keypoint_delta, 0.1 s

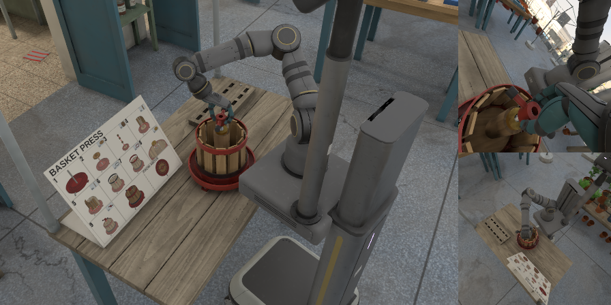R -29 868 1035, 0 100 0, 98 0 -19, 27, tips 13 18 104, 18 58 105, 4 57 105. Base. Camera 1108, 0 70 71, 100 0 0

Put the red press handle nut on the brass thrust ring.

R501509500512501496482501502t501514497i499491498m500496499 B500500500
